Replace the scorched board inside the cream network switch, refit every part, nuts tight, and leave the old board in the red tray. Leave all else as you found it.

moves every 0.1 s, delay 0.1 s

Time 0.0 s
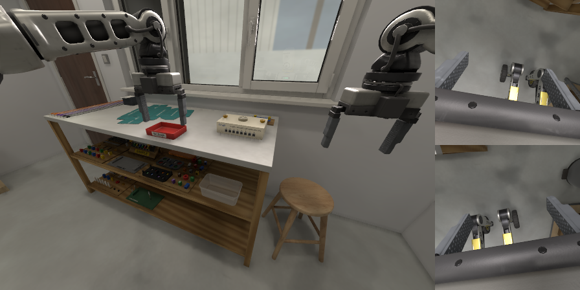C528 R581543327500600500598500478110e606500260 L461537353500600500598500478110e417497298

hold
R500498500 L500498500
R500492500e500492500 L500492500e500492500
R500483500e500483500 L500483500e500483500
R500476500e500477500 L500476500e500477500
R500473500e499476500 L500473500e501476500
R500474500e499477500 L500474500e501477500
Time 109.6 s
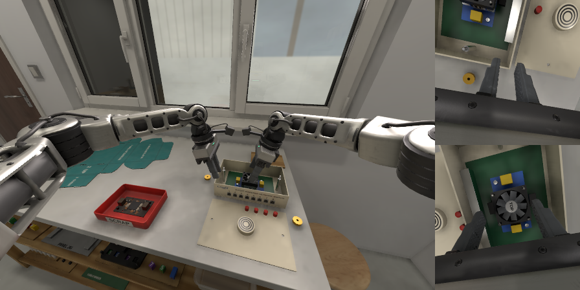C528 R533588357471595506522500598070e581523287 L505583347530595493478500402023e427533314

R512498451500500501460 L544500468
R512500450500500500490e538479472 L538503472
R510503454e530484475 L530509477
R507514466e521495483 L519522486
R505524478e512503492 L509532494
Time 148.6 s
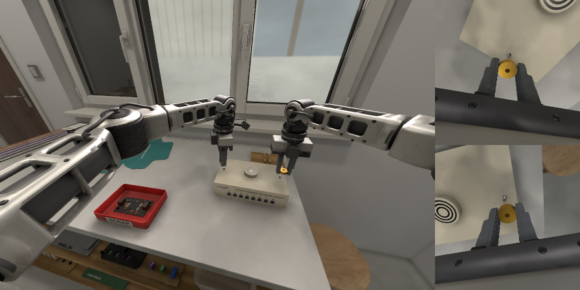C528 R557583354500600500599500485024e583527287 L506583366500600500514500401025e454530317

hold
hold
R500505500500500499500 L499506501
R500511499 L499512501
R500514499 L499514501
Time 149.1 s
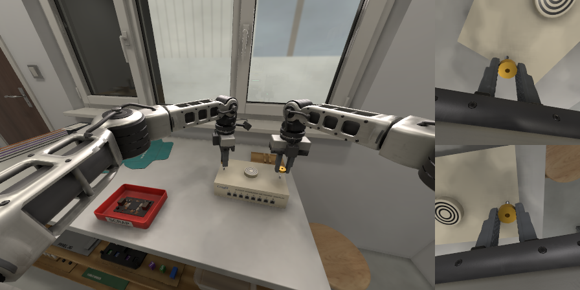C528 R558584355500600500599500487024e583528287 L506584367500600500513500401025e454531317

R501512499 L500511500
R500510500 L500509500
R500508500 L500508500
R500505500 L500506500500500499500
hold
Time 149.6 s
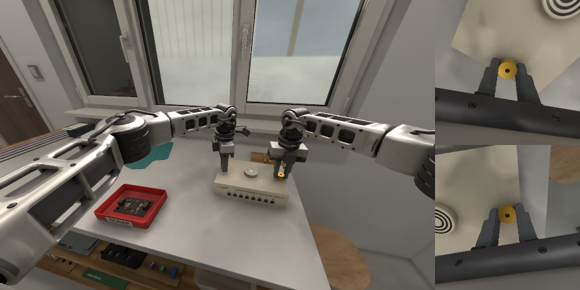C528 R558590355500600500599500487024e584530288 L506590367500600500513500401025e454533317

hold
R500502500500525500500 L500502500500525500500
R500502501500550500500 L500502500500550500500
R500502501500561500500 L500502500500561500500
R501502500500561500500 L500502500500561500500
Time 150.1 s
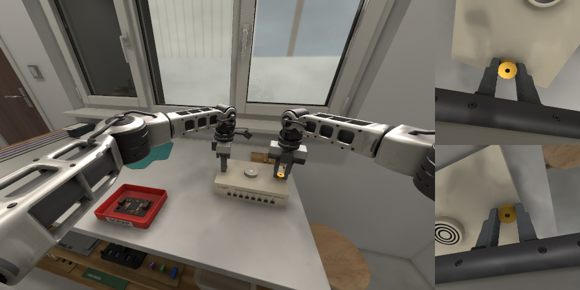C528 R558590355500600500583500445024e583530288 L506590367500600500469500405025e454534318

R501502500500562500500 L500502500500562500500
R501502500500562500500e499496501 L500502500501562500500
R501502500500562500500 L500502500501562500500
R501502500500562500500 L500502500500562500500
R501502500500562500500 L500502500500562500500
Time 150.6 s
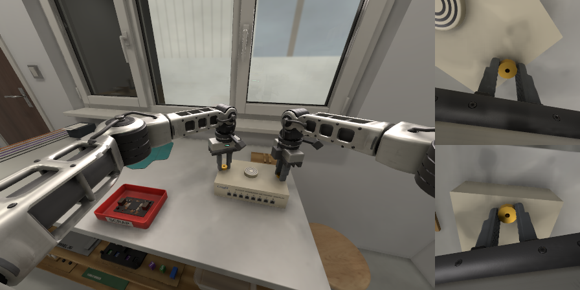C528 R558590355500600500488500401024e583529288 L506590367500600500401500486025e454534317

R501502500500562500500 L500502500500562500500
R501502500500562500500 L500502500500563500500
R500502500500562500500 L500502500500563500500
R500502500500562500500 L500502500500562500500
R500502500500562500500e499495500 L500502500500562500500
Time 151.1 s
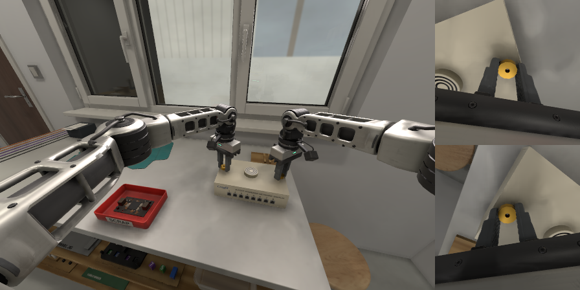C528 R558590355500600500405500468024e583528288 L506590367500600500445500584025e454535317

R500502500500562500500 L500502500500562500500
R500501500500562500500 L500502500500562500500
R500501500500562500500 L500502500500562500500
R500501500500562500500 L500502500500562500500
R500501500500561500500 L500502500500563500500
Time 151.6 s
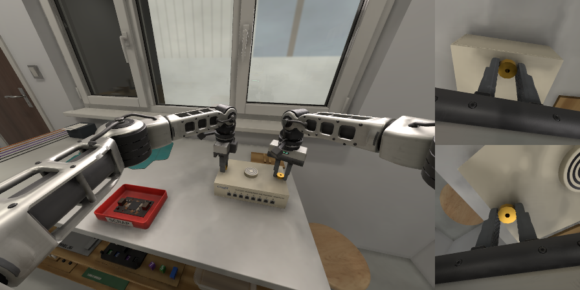C528 R558590355500600500430500572024e582525287 L506590367500600500551500586025e454535318

R500501500500561500500e497494500 L500502500500563500500
R500501500500561500500 L500501500500562500500
R500501500500560500500 L500501500500560500500
R500501500500550500500 L500501500500551500500
R500501500500534500510 L500502500500534500510
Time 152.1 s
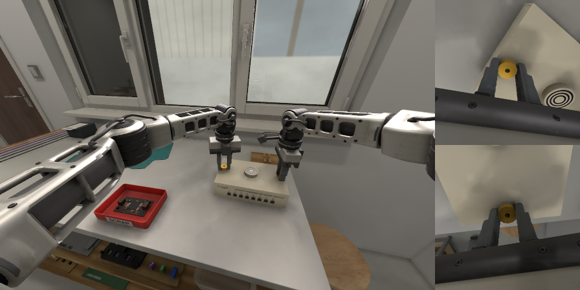C528 R558590355500600500531499595024e581523287 L506590367500600500600500493025e454535317

R500501500500497500500 L500501500500496500508
R500500501500460500500 L500501500500460500500
R500500500500442500500 L500499500500442500500
R500500500500439500500 L501499500500439500500
R500500500500438500500 L500499500500439500500
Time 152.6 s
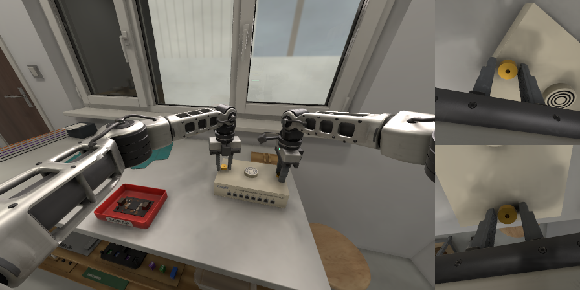C528 R558590355500600500490500600034e582524287 L506590367500600500594500535033e454535317

R500499501500438500500 L500500500500439500500e500497500
R500500500500439500500 L500500500500438500500
R500500500500439500500 L500500500500438500500
R501500500500438500500 L500500500500439500500
R500499500500438500500 L500500500500439500500
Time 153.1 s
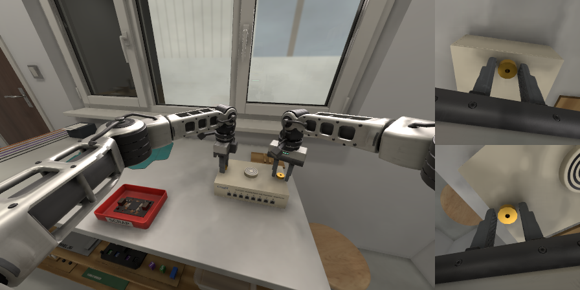C528 R558590355500600500406500534034e582527288 L506590367500600500510500600033e454535317

R500500500500439500500 L500500500500439500500
R500500500500439500500e500501500 L500500500500438500500
R500500500500439500500 L500500500500438500500
R499499500500438500500 L500500500500439500500
R500500500500438500500 L500500500500439500500
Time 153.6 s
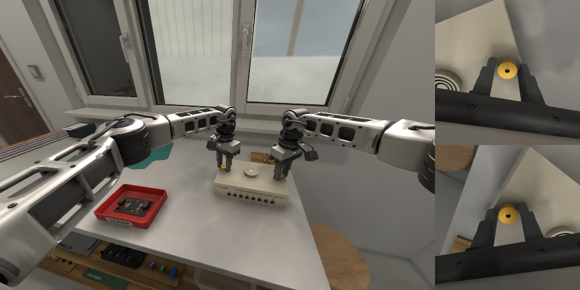C528 R558590355500600500428500430034e583528288 L506590367500600500414500552033e453534317

R500500500500439500500 L500500500500438500500
R500500500500439500500 L500499500500438500500
R500500500500439500500 L500499500500439500500
R501500500500439500500 L500500500499439500500e502496500
R500500500500438500500 L500500500499439500500
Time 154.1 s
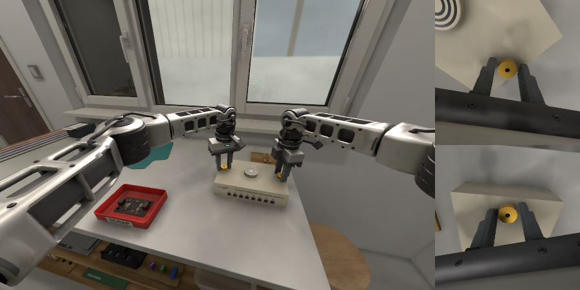C528 R558590355500600500532500405034e583530288 L506590367500600500416500446033e454534317

R500500500500438500500 L500500500500438500500
R500500500500440500500 L500500500500440500500
R500500500500450500500 L500500500500450500500
R500500500500467500483 L500499500500466500484
R500500500500504500500 L500500500500504500500
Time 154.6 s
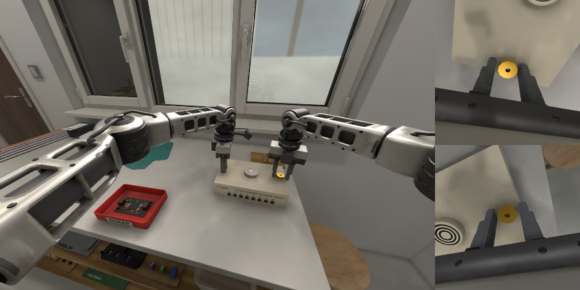C528 R558590355500600500597500476031e584531287 L506590367500600500501500400033e453533317

R500500500499540500500e497495500 L500500500500540500500
R500500500499558500500 L500500500500558500500
R500500500500561500500 L500500500500561500500
R500500500500561500500 L500500500500562500500
R500500500500562500500 L500500500500562500500
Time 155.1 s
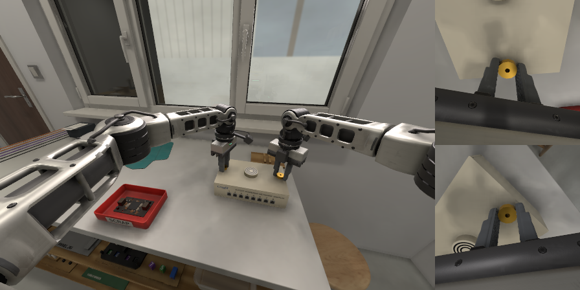C528 R558590355500600500553500415025e583529288 L506590367500600500431500428026e454534317

R500500500500562500500 L500500500501561500500
R500500500500561500500 L500500500501561500500
R500500500500561500500 L500500500500562500500
R500500500500562500500 L500500500500562500500
R500500500500562500500 L500499500500562500500
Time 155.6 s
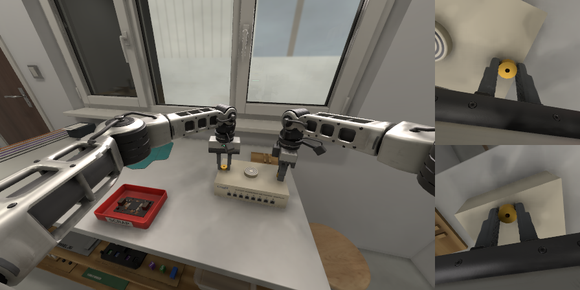C528 R558590355500600500446500416025e583528287 L506590367500600500405500531026e454534317

R500500500500561500500 L500499500500561500500
R500500500500561500500e497493501 L500499500500561500500
R500500501500562500500 L500499500500562500500
R500500501500562500500 L500499500500562500500
R500500501500562500500 L500499500500561500500
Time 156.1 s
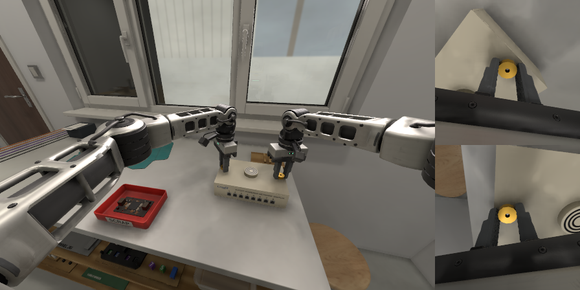C528 R558590355500600500401500512025e582526287 L506590367500600500487500599026e454535317

R500500501500561500500 L500499500500561500500
R500500501500561500500 L500499500500562500500
R500499500500562500500 L500499500500562500500
R501499500500562500500 L500499500500562500500
R501499500500561500500 L500499500500561500500
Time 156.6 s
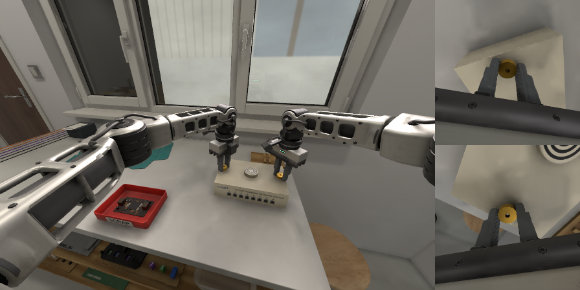C528 R557590355500600500468500595025e582524287 L506590367500600500584500555026e454535317

R501499500500559500500 L500499500500559500500
R501499500500551500500 L500499500500550500500
R501499500500538500500 L500499500500538500500
R501499500500521500500 L500499500500522500500
R501499500500508500500
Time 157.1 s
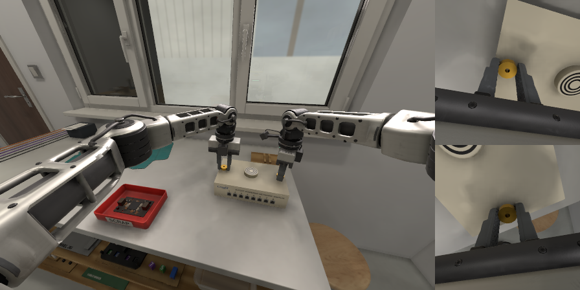C528 R558590355500600500552500585025e581523287 L506590367500600500595500470026e454535317

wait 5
L500498500
hold
hold
R501499500500475500510 L500498500500475500510
R501499500500450500509 L500498500500450500508
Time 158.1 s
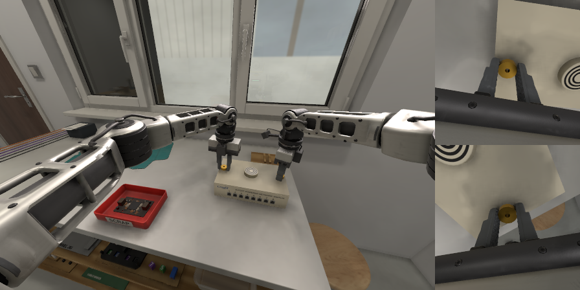C528 R558590355500600500553500585025e581523287 L506590367500600500596500471026e454535317

R501499500500439500500e500501500 L500498500500439500500
R499501500500438500500 L500501499500439500500
R499500500500438500500 L500501499500439500500
R499500499500438500500 L500500500500439499500
R500500500500438500500 L500500500500438499500e500496501
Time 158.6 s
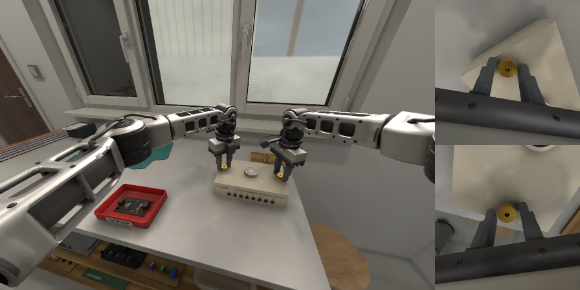C528 R558589355500600500448500585034e582525287 L506589367499600500570500572034e454535317

R500501500500439500500 L500501500500438500500
R500501500500439500500 L500500500500439500500
R500500500501438500500 L500500500500439500500
R499499500500438500500 L500500500500439500500
R500500500500439500500 L500500500500438500500
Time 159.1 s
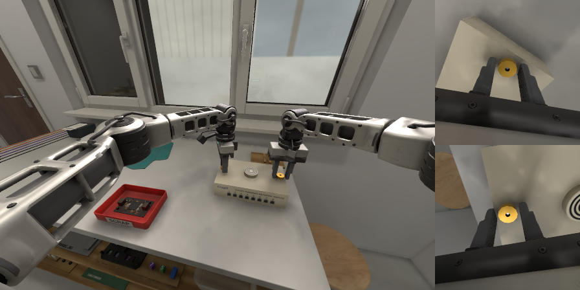C528 R558590355500600500401500490034e583527288 L506590367500600500466500594034e454534317

R500501500500439500500 L500500500500438500500
R501500500500439500500 L500500500500439500500
R500499500500438500500 L500500500500439500500
R500500500500438500500 L500500500500438500500
R500501500500439500500 L500500500500438500500
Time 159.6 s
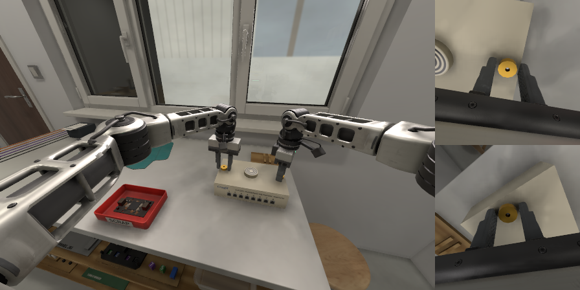C528 R558590355500600500466500406034e583529288 L506590367500600500400500510034e454534317

R500500500500439500500 L500500500500439500500
R500499500500439500500 L500500500500439500500
R500500500500439500500 L500500500500439500500
R500500500500438500500 L500500500500439500500
R500500500500440500500e500499500 L500500500500440500500
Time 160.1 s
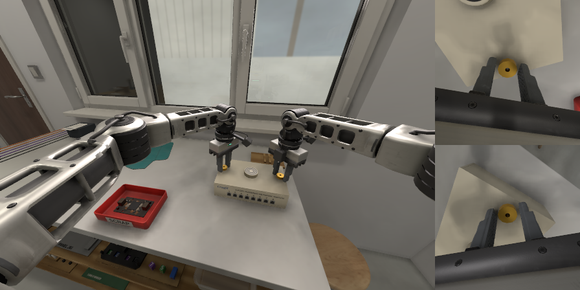C528 R558590355500600500570500428034e584531288 L506590367500600500448500415034e454533317

R500500500500450500500 L500499500500449500500
R500500500500466500483 L500500500500466500483
R500500500500504500500 L500500500500504500500
R500500500500540500500 L500500499500540500500
R500500500500558500500 L500500499500558500500
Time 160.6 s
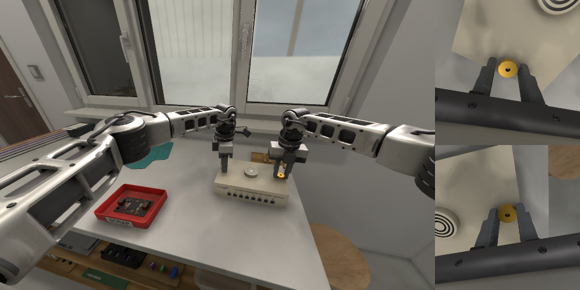C528 R558590355500600500594500465026e584530287 L506589367500600500490500401034e453533317

R500500500499561500500 L500500500500561500500
R500500500499562500500 L500500500500561500500
R500500500500562500500 L500500500500562500500
R500500500500561500500 L500500500500562500500
R500500500500561500500e498494501 L500500500500561500500
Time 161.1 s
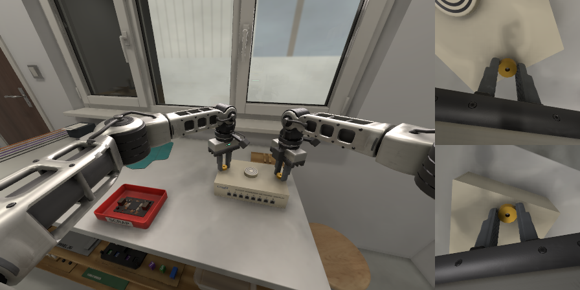C528 R558590355500600500510500401026e583529288 L506589367500600500406500466026e453534317

R500500500500562500500 L500500500500561500500
R500500500500562500500 L500500500500562500500
R500500500500561500500 L500500500500562500500
R500500500500561500500 L500500500500562500500
R500500500500562500500 L500500500500561500500
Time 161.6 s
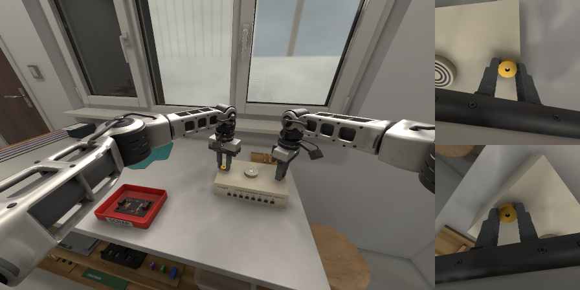C528 R558590355500600500415500447026e583527287 L506590367500600500428500569026e454535317

R500500501500562500500 L500500500500561500500
R500500501500561500500 L500500500500562500500
R500500501500561500500 L500500500500562500500
R500500501500562500500 L500500500500561500500
R500500501500562500500e497493499 L500500500500561500500
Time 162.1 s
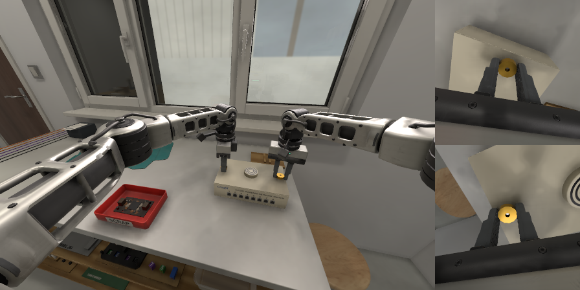C528 R557590355500600500416500554026e582526287 L506590367500600500531500595026e454535317

R501500500500562500500 L500500500500562499500
R501500500500561500500 L500500500500562499500
R501500500500561500500 L500500500500561500500
R501500500500560500500 L500500500500560500500
R501500500500551500500 L500500500500551500500
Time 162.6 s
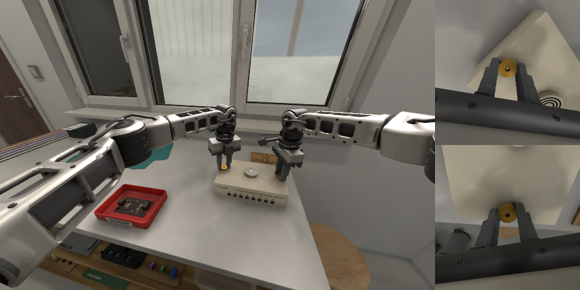C528 R558590355500600500512500599026e581523287 L506590367500600500599500514026e454535317

R501500500500534500510 L500500500500534500510
R501500500500496500508 L500500500500496500508
R500500500500460500500 L500500500500460500500
R499500500500442500500 L500500500500442500500
R499500500500439500500 L500500500500439500500
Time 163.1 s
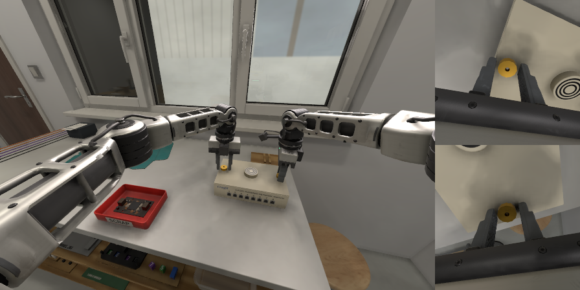C528 R558590355500600500512500599034e581524287 L506590367500600500599501513034e454535317

R500500500500439500500 L500499500500438500500
R500500500500438500500 L500499500500438500500
R500500500500438500500 L500500500500439500500e500495500
R500500500500439500500 L500500500500439500500
R500500500500439500500 L500500500501438500500
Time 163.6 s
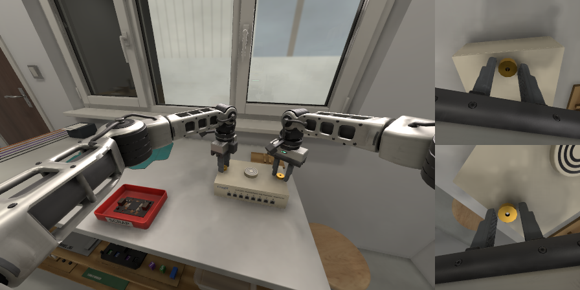C528 R558590355500600500416500554034e582527287 L506590367500600500532500595034e454534317

R500500500500438500500 L500500500500438500500
R500500500500438500500 L500500501500439500500
R500500500500439500500e500501500 L500500500500439500500
R500500500500439500500 L500500500500439500500
R499500500500439500500 L500500500500438500500
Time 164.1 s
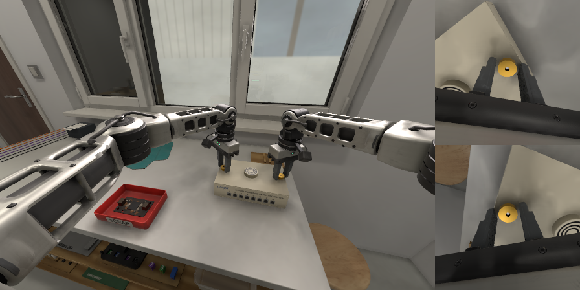C528 R558590355500600500415500448034e583528288 L506589367500600500428500570034e453534317

R500500500500438500500 L500500500500438500500
R501500500500438500500 L501500500500439500500
R500500500500439500500 L500500500500439500500
R500500500500439500500 L500500500500439500500
R500500500500439500500 L500500500499438500500
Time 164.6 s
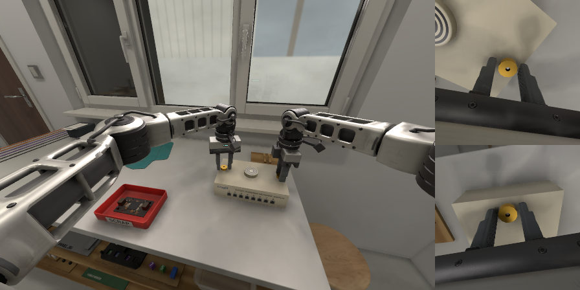C528 R558590355500600500510500400034e583530287 L506590367500600500406500466034e453533317

R500500500500439500500 L500500500499438500500
R500500500500438500500 L500500500500439500500
R500500500499440500500 L500500500500441500500
R500500500500450500500e499498501 L500500500500450500500
R499500500500462500500 L500500500500462500500
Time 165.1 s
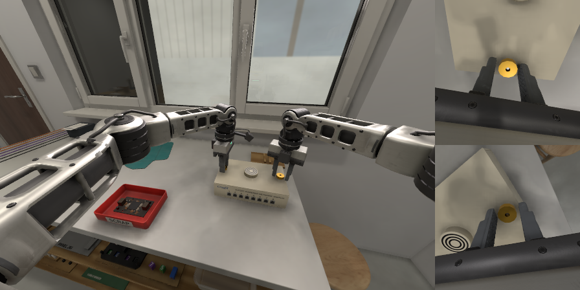C528 R558590355500600500593500463034e584531288 L506589367500600500487500401034e453533317

R500500500500479500500 L500500499500479500500
L500500500499492500500
R500500500500499500500
L500500500
hold
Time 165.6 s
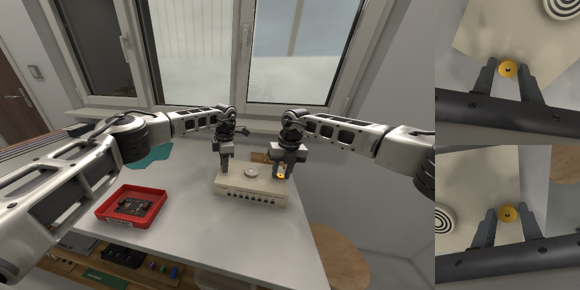C528 R558590355500600500599500489034e584531288 L506590367500600500514500401034e454533317

hold
L500501500
hold
L499501500
hold
hold
